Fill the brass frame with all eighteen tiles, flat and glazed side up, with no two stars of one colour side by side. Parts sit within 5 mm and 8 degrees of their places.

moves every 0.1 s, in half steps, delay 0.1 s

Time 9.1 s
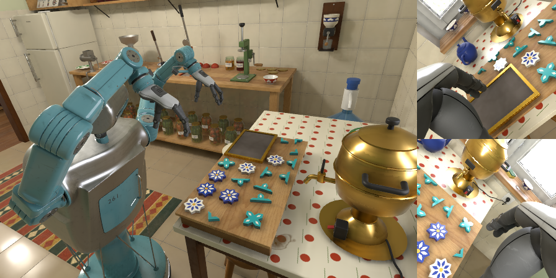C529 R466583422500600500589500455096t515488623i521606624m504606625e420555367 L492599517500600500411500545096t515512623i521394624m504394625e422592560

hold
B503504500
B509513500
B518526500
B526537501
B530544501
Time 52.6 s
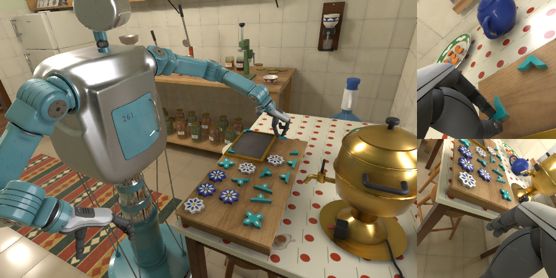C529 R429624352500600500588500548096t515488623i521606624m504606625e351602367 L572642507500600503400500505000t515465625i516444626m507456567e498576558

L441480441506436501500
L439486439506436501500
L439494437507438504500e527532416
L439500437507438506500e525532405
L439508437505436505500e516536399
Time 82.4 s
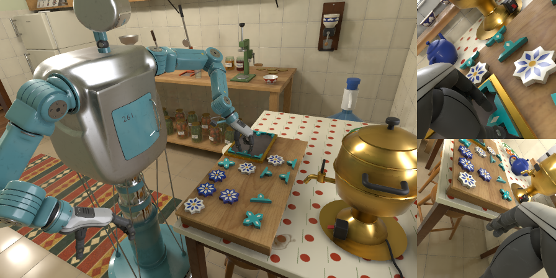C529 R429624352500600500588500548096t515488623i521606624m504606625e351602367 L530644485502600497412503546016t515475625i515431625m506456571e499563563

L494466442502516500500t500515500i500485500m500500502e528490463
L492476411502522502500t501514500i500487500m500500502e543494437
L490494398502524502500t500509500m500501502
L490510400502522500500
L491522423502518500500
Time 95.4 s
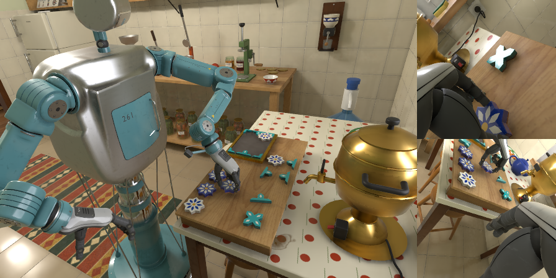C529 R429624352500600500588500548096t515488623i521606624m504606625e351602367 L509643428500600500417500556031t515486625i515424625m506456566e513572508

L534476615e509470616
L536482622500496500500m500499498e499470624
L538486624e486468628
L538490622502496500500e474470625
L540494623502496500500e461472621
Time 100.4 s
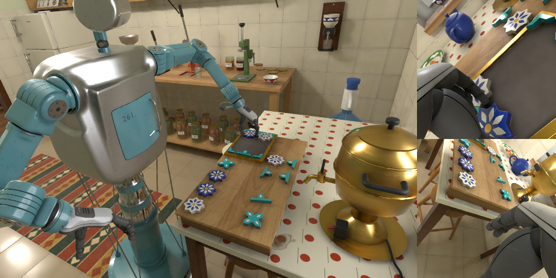C529 R429624352500600500588500548096t515488623i521606624m504606625e351602367 L540644524500600500412500547038t515490624i515417626m506456574e480555581

L528476440500522500500
L541482417500532500500t501501500
L549486400500538500500e575498442
L553492390500540500500
L555496389500542500500
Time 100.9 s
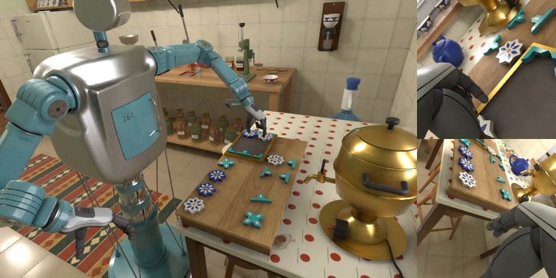C529 R429624352500600500588500548096t515488623i521606624m504606625e351602367 L549639505500600500427500568041t515492624i515415626m506456574e495555569

L554506386500542500500
L552512394500540498500
L543520407498534500500
L531522429498528500500
L520522451498520500500
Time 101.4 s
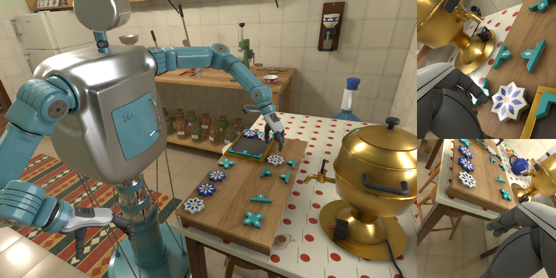C529 R429624352500600500588500548096t515488623i521606624m504606625e351602367 L562642478499600500454500589041t515492624i515415626m506456574e510562545

L511516474500512498500
L506508491
hold
L500500502498500500500
hold
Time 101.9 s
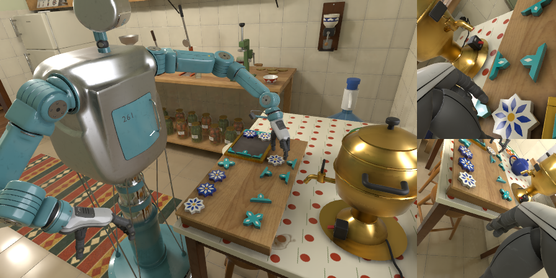C529 R429624352500600500588500548096t515488623i521606624m504606625e351602367 L564645473500600500461500592041t515492624i515415626m506456574e511565540

hold
L500500500
hold
hold
L502500500
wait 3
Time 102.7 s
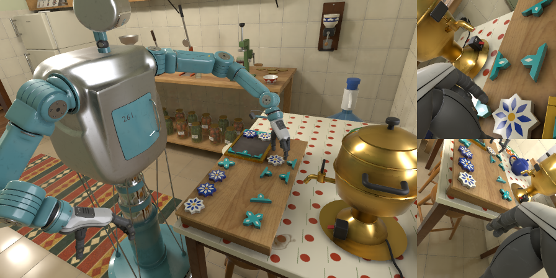C529 R429624352500600500588500548096t515488623i521606624m504606625e351602367 L565645473500600499461501592041t515492624i515415626m506456574e511565541

L500512502
L500524502
L500528500
L500524498
L500518500
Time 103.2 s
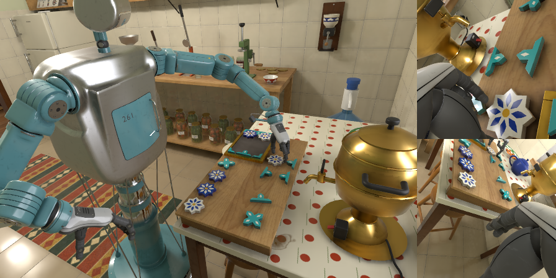C529 R429624352500600500588500548096t515488623i521606624m504606625e351602367 L564650473500600500461500592041t515492624i515415626m506456574e511569539

L500510500t500497500i501502500
Lt500495500i501504500
Li500504500
Lt500496500i500505500
Lt500497500i500505500
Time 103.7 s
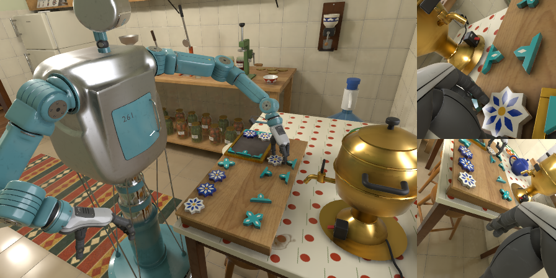C529 R429624352500600500588500548096t515488623i521606624m504606625e351602367 L564651473500600499461501592034t515487624i515419626m506456574e511570539

Lt500497500i500505500
Lt500499500i500502500
Lt500493499i500507499m500500498
Lt501486498i501513498m500500497
Lt501484498i502515498m500500497
L500498500t501483497i502517497m500500497
L500490500t501483498m500500497
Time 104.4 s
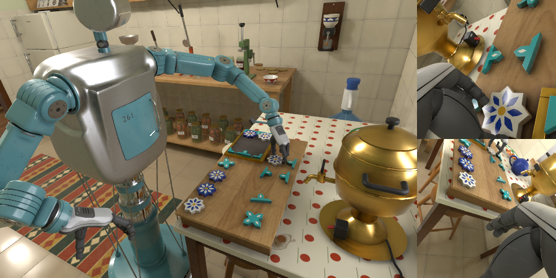C529 R429624352500600500588500548096t515488623i521606624m504606625e351602367 L564651473500600499461501592031t515485624i516423625m506456571e511569539

L500478502502498500500m500500497
L494464507502488500500m500500497e503456517
L487454516500476500500
L474458527500466500500m500500497
L462468535500464502500e486446548
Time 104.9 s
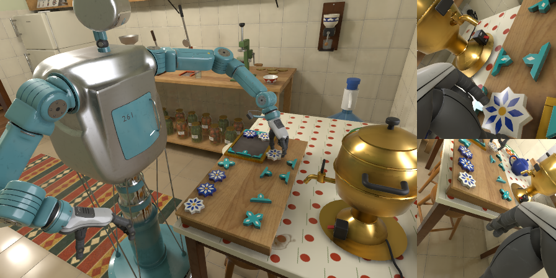C529 R429624352500600500588500548096t515488623i521606624m504606625e351602367 L562642476501600501447500585030t515485624i515423625m506456566e511558545

L458472538499464504500m500500497e474474560
L452482545500458502500e461506572
L443496560500448500500
L443510562498446500500m500499499
L456520546498456500500
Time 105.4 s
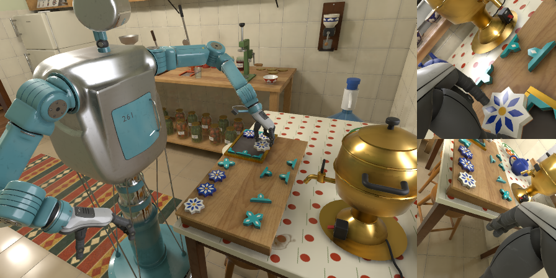C529 R429624352500600500588500548096t515488623i521606624m504606625e351602367 L548640490499600500418500558031t515485624i515423625m506456563e500558562

L474522525500472500500
L490514510500486500500
hold
hold
hold
L500504500
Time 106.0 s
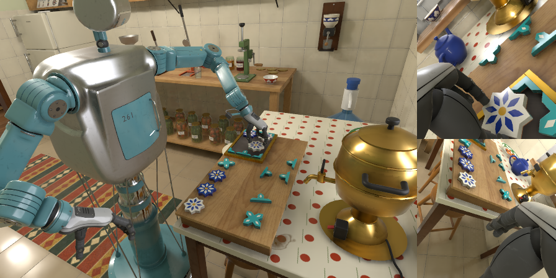C529 R429624352500600500588500548096t515488623i521606624m504606625e351602367 L545643493500600499411500546031t515485624i515423625m506455563e498560565

L500508500502500500500
L500512500
L500516500
L498518498
L497516495
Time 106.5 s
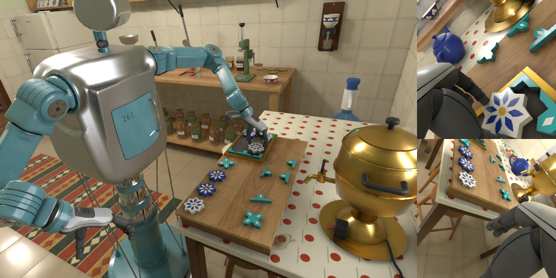C529 R429624352500600500588500548096t515488623i521606624m504606625e351602367 L545646493500600500411500546031t515485624i515423625m506455563e499561563

L496510489
L495504485
L493500484
L493500486
L494500489
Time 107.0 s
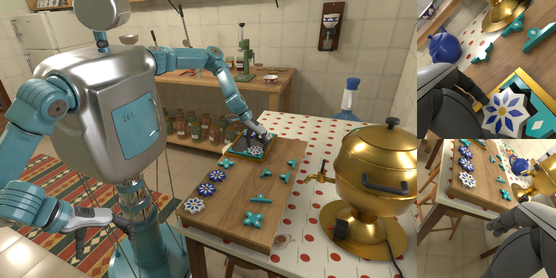C529 R429624352500600500588500548096t515488623i521606624m504606625e351602367 L543647490500600500411500546031t515485624i515423625m506455563e501563561

L496500491
hold
hold
L500500500
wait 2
Lt500492499i500509499
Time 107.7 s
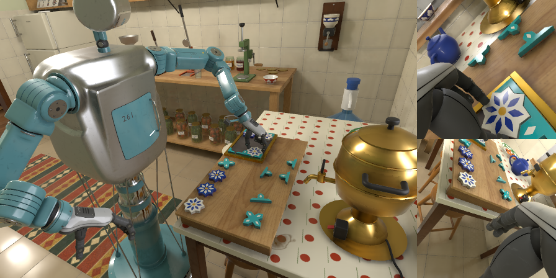C529 R429624352500600500588500548096t515488623i521606624m504606625e351602367 L543648489500600500411500546031t515485624i515423625m506455563e501563560

Lt499500500i500501500
Lt500501500i500499500
Lt500501500i500498500
Lt500501500i500498500
Lt500502500i500497500
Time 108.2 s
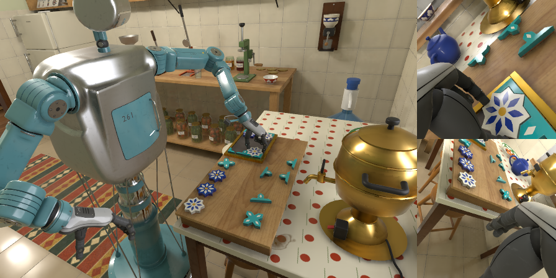C529 R429624352500600500588500548096t515488623i521606624m504606625e351602367 L543648489500600500411500546034t515487625i515420625m506455563e501563560

Lt500504500i500497500
Lt500503500m500501505
Lt500501500m500501506
Lm500500506
L500492500m500500506
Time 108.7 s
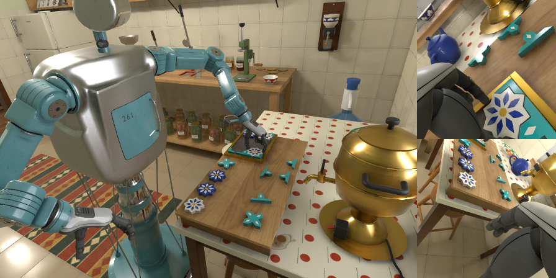C529 R429624352500600500588500548096t515488623i521606624m504606625e351602367 L543648489500600500411500546038t515490625i515417625m506456568e501563560

L500476500m500500505
L491468492t500502500i500497500m500500504
L478472477500504498500m500500502
L460480457500510498500e511496486
L443484437500516500500e520500473
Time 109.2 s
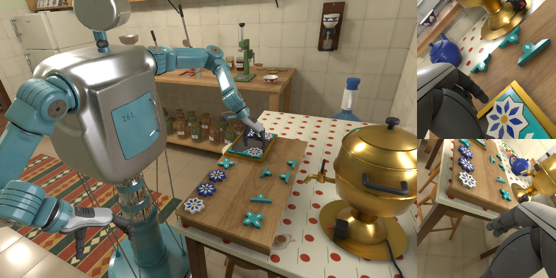C529 R429624352500600500588500548096t515488623i521606624m504606625e351602367 L538641484501600500413500549041t515491625i515415625m506456574e501561560

L432486425500518500500e524508462
L427490420500518500500e528512453
L423494417500518500500
L423498417500518502500
L423500415500520502500
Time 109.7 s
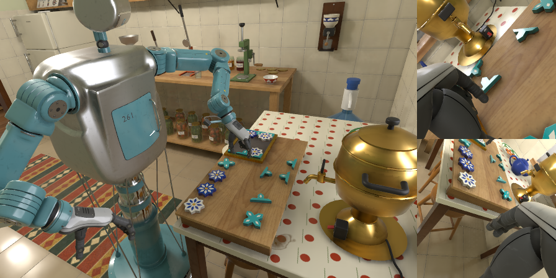C529 R429624352500600500588500548096t515488623i521606624m504606625e351602367 L519639463500600500422500562041t515491625i515415625m506456574e508565547

L421502417500520500500e525524419
L421506417500520500500e522524411
L423510417500518500500e515528407
L428516422500518500500e508532412
L436518432500516500500e501528423
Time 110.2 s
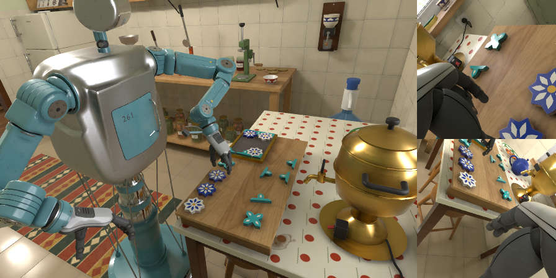C529 R429624352500600500588500548096t515488623i521606624m504606625e351602367 L499641442501600500434500575041t515492625i515415625m506456574e513572524

L452520447500512502500e496524440
L468518465500508502500e494518460
L482512480498506500500
hold
L498502498
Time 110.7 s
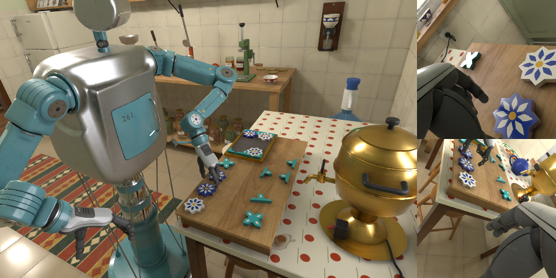C529 R429624352500600500588500548096t515488623i521606624m504606625e351602367 L491645433500600500440500580041t515492625i515415625m506456574e512577515

hold
hold
L500512500
L500522502
L500526502
L500524500
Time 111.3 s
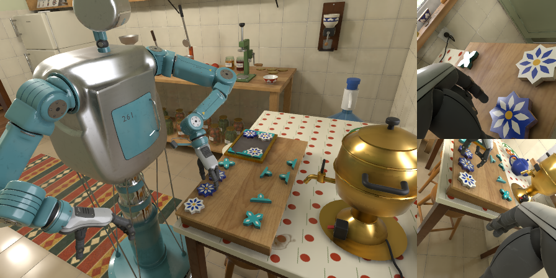C529 R429624352500600500588500548096t515488623i521606624m504606625e351602367 L491648433500600500440500580041t515492625i515415625m506456574e511579515

L500518500
L500510500t500498500i500503500
L500504500t500496500i500505500
Lt500496500
Lt500496500i500505500
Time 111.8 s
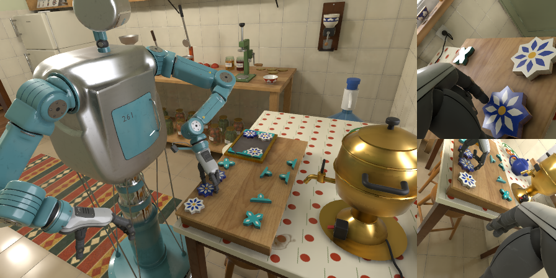C529 R429624352500600500588500548096t515488623i521606624m504606625e351602367 L491651433500600500439500580037t515489625i515418625m506456574e510580515

Lt500497500i500505500
Lt500497500i500505500
Lt500499500i500502500
Lt501493499i501507499m500500498
Lt501486498i501513498m500500497
Lt501484498i501515498m500500497
L500498500t501483498i502517497m500500497
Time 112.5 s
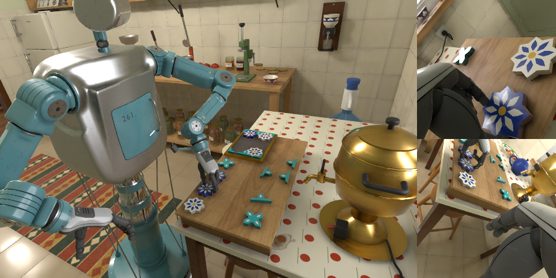C529 R429624352500600500588500548096t515488623i521606624m504606625e351602367 L491651433500600500440500580031t515486624i515423625m506456571e510580515

L500490500m500500497
L502478502m500500497
L506472511500496500500m500500497e509478508
L514468523500494500500
L528466542500490500500m500500497
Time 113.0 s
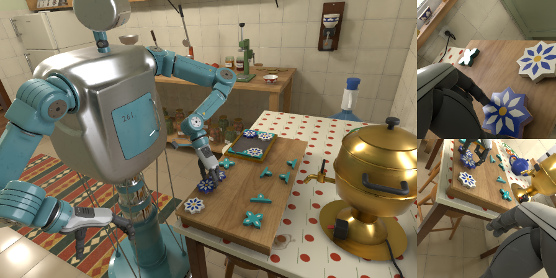C529 R429624352500600500588500548096t515488623i521606624m504606625e351602367 L492646436500600500438500578031t515485624i516423625m506456567e512577517

L547464559500486500500
L571468572502484500500m500500497
L588474577502482502500e496454591
L594482589500480502500e486454599
L589488602500480500500e472462607
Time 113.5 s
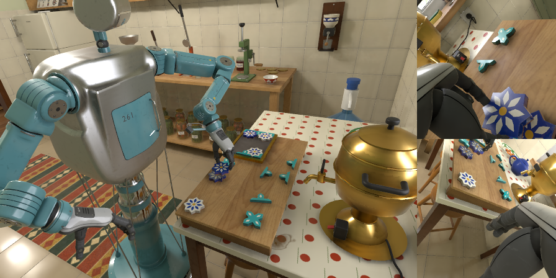C529 R429624352500600500588500548096t515488623i521606624m504606625e351602367 L511638454499600500427500568031t515485624i516423625m506456563e511567539

L577494616500480500500e457470610
L566498626500480500500e446472607
L551506629500480500500e438474602
L536510626500480498500e435478589
L518514612500484498500
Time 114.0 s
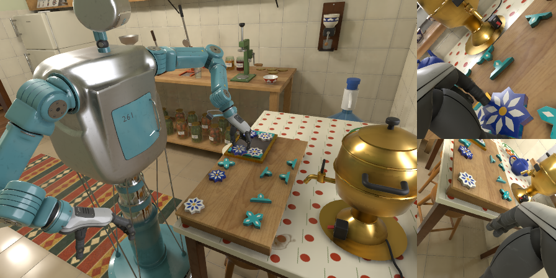C529 R429624352500600500588500548096t515488623i521606624m504606625e351602367 L527639486500600499416500554031t515485624i516423625m506456563e497560566

L508516591500486500500
L503518564502488500500
L502516539502492500500
L500510518
hold
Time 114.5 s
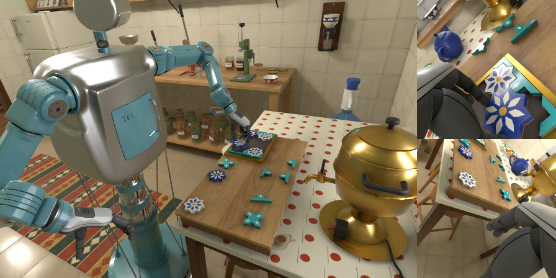C529 R429624352500600500588500548096t515488623i521606624m504606625e351602367 L528643502500600500411500546031t515485624i516423625m506456563e488558575

hold
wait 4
L500500498
hold
hold
hold
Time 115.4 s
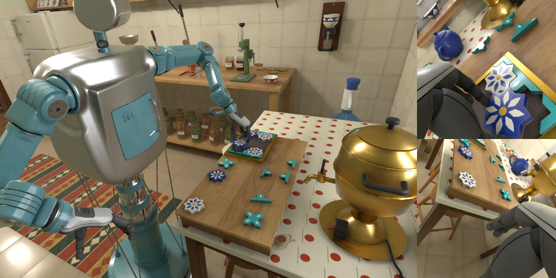C529 R429624352500600500588500548096t515488623i521606624m504606625e351602367 L528643502500600500411500547031t515485624i516423625m506456563e489558574

L500502500
L500506500500498498500
L500512502
L500518502
L500518498
L497516495
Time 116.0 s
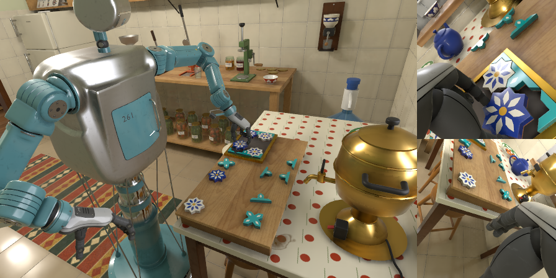C529 R429624352500600500588500548096t515488623i521606624m504606625e351602367 L528646502501600500411501546031t515485624i516423625m506456563e490560573

L494510491
L491504486
L491500484
L493500486
L494500489
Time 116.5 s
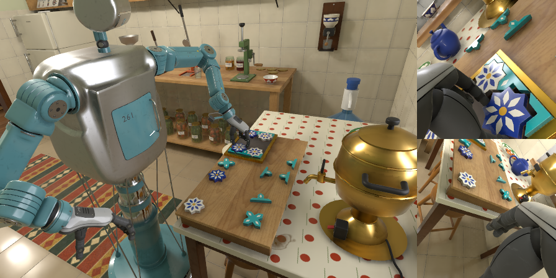C529 R429624352500600500588500548096t515488623i521606624m504606625e351602367 L527648499501600500411501546031t515485624i516423625m506456563e492561571

L496500491
hold
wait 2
Lt501491499i500508499m500499500
Lt501500500i500501500m500499500
Lt500501500i500499500m500501500
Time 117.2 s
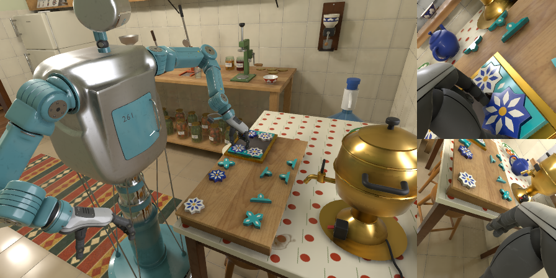C529 R429624352500600500588500548096t515488623i521606624m504606625e351602367 L526648497501600500411500546032t515486624i515423625m506456563e492562571

Lt500502500i501499500m500501500
Lt500502500i501498500
Lt500502500i500498500
Lt500503500i500496500m500500502
Lt500501500i499497500m500500506
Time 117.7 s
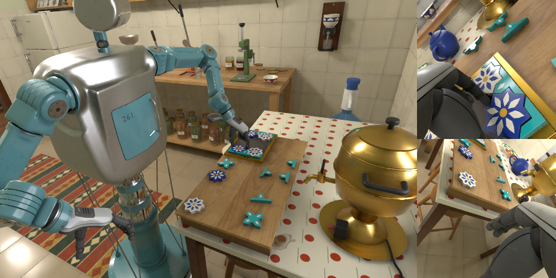C529 R429624352500600500588500548096t515488623i521606624m504606625e351602367 L526648497501600500411501546036t515489625i516420625m507456563e492562571

Lm500501507
Lm500500506
L500492500m500500505
L500476500
L507468493t500494500i500505500m500500503
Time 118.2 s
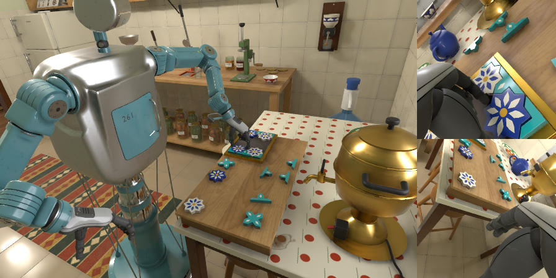C529 R429624352500600500588500548096t515488623i521606624m504606625e351602367 L526646497501600500411501546038t515490625i515418625m506457572e492561571

L524472480t500489500i500511500
L546478462t500489500i500512500
L565482450t500490500i500512500e546494452
L580486439t500490500i500506500e553496439
L587490434500502500500t500497500i500506500e553502431
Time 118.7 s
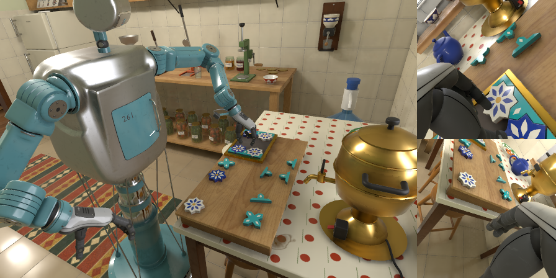C529 R429624352500600500588500548096t515488623i521606624m504606625e351602367 L537640489500600500411500546018t515477625i515432626m507457574e500560563

L590494430t500496500e550506424
L592498431t500497499i500505499m500499499e547502418
L590502430t501491498i501509498m500500498e542506413
L590508430t500498500i500499500m499500500e538508406
L583516435m500500501e529512406
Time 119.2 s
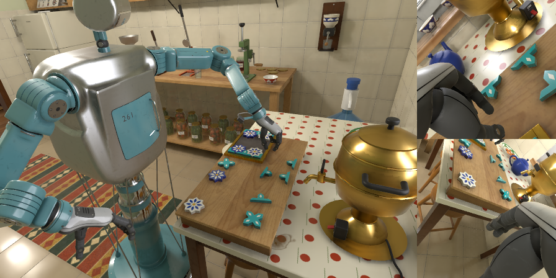C529 R429624352500600500588500548096t515488623i521606624m504606625e351602367 L560640471500600500412500547005t515469624i516440625m507457573e512561540

L572520445
L555522458i500498500
L538522473
L521518486
hold
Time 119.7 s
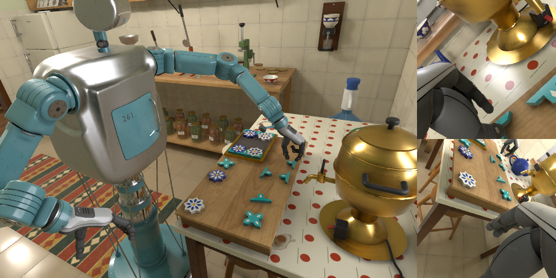C529 R429624352500600500588500548096t515488623i521606624m504606625e351602367 L575644459500600500412500547009t515470624i516436625m507456574e515565523

hold
L500500500
hold
L500502500
L500512500
L500522502
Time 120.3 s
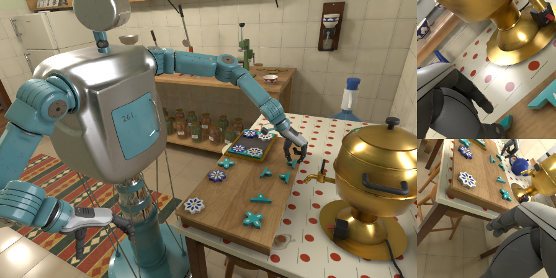C529 R429624352500600500588500548096t515488623i521606624m504606625e351602367 L576645459500600500411500547009t515470624i516436625m507456574e515566523

L500526500
L500524500
L500518500
L500510500t500497500i500502500
Lt500494500i500504500
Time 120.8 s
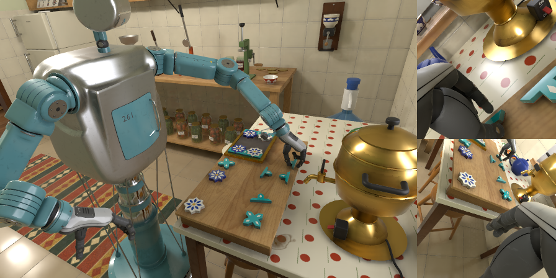C529 R429624352500600500588500548096t515488623i521606624m504606625e351602367 L576651459500600500411500546009t515470624i516436625m507456574e514569521

L500502500
Lt500495500i500504500
Lt500495500i500504500
Lt500495500i500504500
Lt500499499i500501499
